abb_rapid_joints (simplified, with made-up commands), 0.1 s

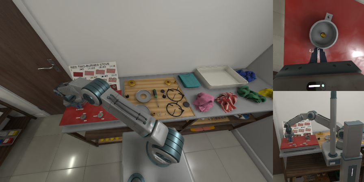R joints -55 62 9 58 -9 61 40, 410 579 92, 0 0 -100, 39 -92 0, 8. Torso joints 553. Base. Camera -1 144 759, 63 -6 -78, -9 -100 0
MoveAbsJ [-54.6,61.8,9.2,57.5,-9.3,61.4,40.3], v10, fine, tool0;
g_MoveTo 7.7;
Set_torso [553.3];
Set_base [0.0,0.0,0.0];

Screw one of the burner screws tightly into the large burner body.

MoveAbsJ [-55.2,61.5,7.4,57.9,-6.8,60.8,48.9], v80, fine, tool0;
g_MoveTo 0.2;
